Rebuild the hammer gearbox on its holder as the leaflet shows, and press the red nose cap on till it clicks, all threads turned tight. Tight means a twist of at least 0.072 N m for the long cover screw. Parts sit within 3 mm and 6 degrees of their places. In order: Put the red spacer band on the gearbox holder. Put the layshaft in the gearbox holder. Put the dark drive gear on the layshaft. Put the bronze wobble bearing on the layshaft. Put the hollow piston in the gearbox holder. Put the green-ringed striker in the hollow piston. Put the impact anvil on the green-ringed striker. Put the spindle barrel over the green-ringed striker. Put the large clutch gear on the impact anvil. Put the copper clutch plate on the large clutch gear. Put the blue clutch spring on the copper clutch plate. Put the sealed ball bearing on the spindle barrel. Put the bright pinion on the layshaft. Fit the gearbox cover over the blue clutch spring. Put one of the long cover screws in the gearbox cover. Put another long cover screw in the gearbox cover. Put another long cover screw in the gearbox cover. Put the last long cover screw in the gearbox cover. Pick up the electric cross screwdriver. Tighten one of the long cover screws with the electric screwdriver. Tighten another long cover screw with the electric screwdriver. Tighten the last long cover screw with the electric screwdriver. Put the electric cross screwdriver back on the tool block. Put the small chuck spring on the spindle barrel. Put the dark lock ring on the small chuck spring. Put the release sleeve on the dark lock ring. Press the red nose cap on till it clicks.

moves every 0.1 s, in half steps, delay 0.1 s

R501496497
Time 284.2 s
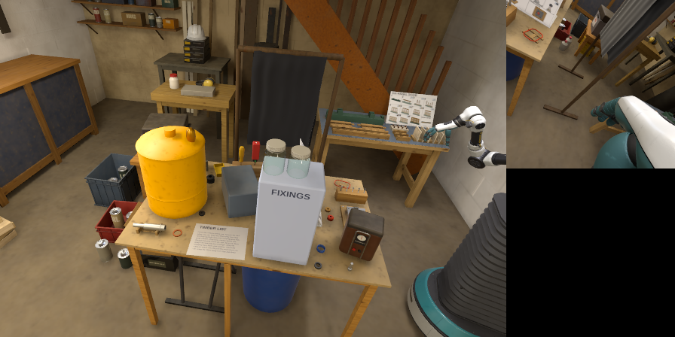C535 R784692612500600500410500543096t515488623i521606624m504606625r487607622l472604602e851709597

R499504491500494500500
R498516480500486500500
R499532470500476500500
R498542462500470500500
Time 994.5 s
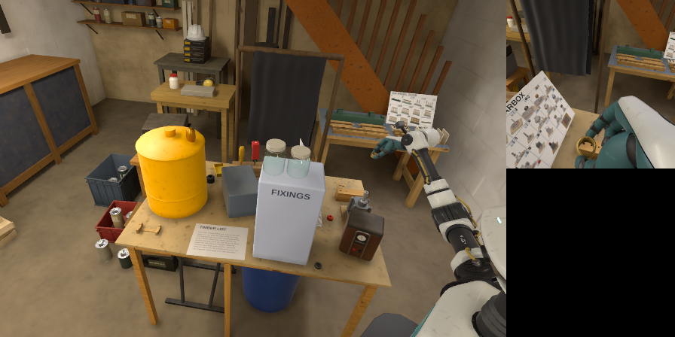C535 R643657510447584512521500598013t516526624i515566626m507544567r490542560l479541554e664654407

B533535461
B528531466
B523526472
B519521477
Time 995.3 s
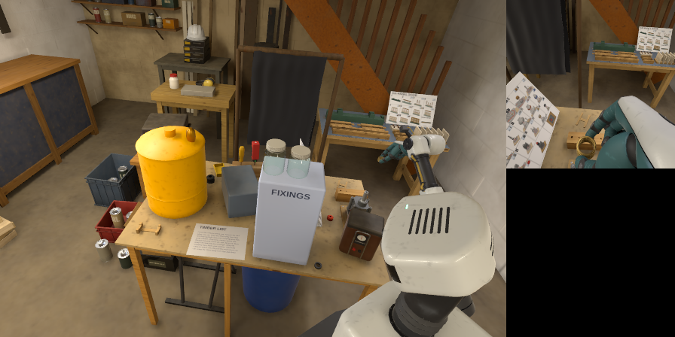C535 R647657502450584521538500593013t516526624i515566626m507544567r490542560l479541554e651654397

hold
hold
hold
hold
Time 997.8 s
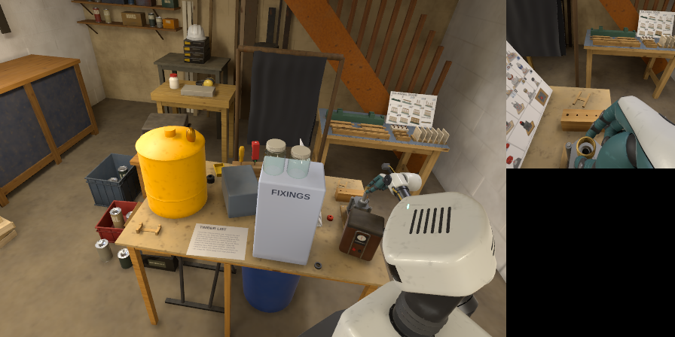C535 R647702506450584522540500592014t516526625i515566626m507544567r490542560l479541554e647670392

R498502497500502496500
R498504497501508497500
R498504497500516500500
R497502495500518500500
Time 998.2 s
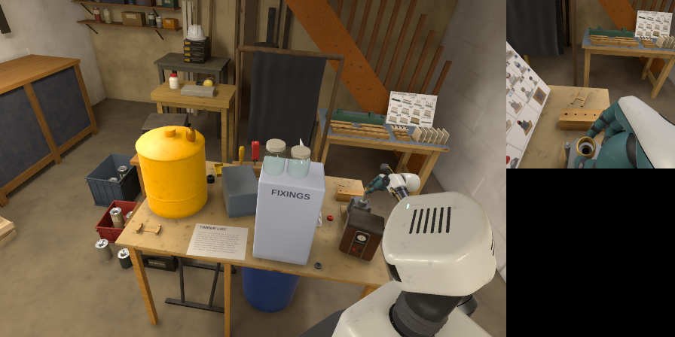C535 R647703506452585523542499591014t516526625i515566626m507544567r490542560l479541554e647671392

R497500495500520500500
R497500495500520500500
R497500495500518500500
R497500495500518500500
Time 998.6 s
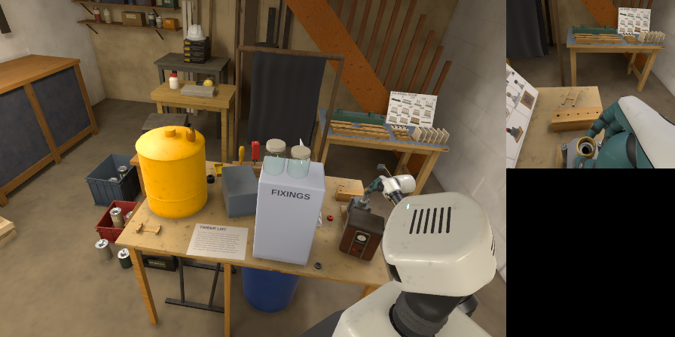C535 R647704506455585529555500584014t516526625i515566626m507544567r490542560l479541554e647674390

R497500495500520500500
R497500495500520500500
R497502495500518500500
hold
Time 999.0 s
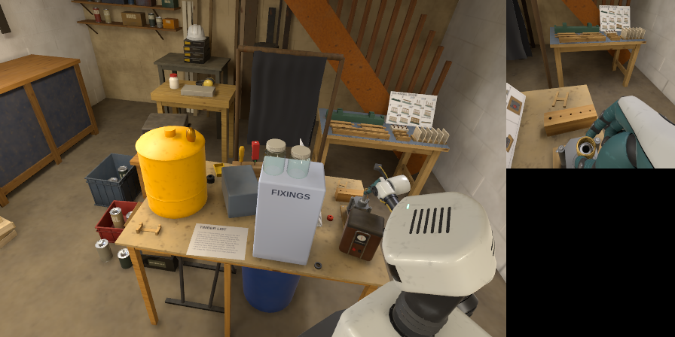C535 R647705506460585535566500575014t516526625i515566626m507544567r490542560l479541554e645677389

R498498497502504499500
hold
hold
hold
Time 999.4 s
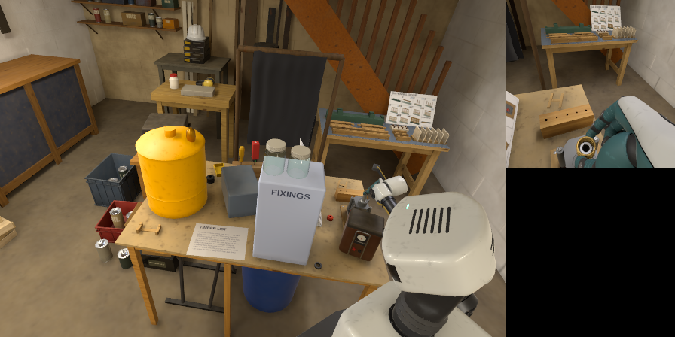C535 R646706506462584538569499572014t516526625i515566626m507544567r490542560l479541554e644678389

R500510496
R500524496
R498534497
R499534498
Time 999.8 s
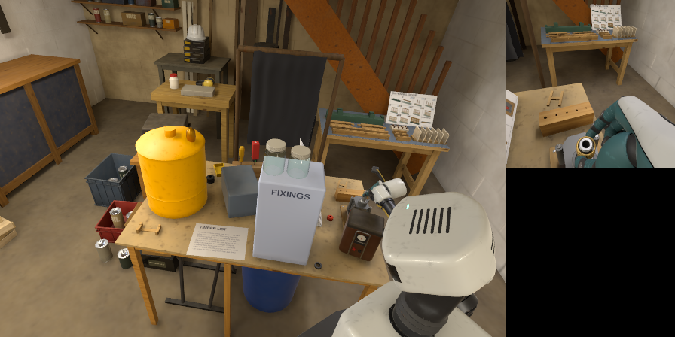C535 R646710506462584538569499572014t516526625i515566626m507544567r490542560l479541554e644679388

R499532498
R498528497
R498516497
R500504496
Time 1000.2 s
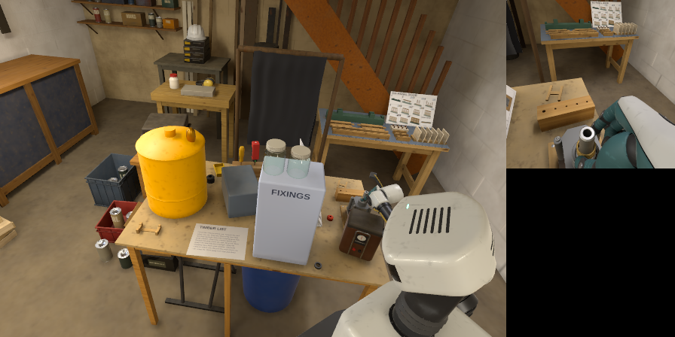C535 R646717506462584538569499572014t516526625i515566626m507544567r490542560l479541554e641681388

hold
hold
Rt500502499i501498499
Rt501500500i500499500
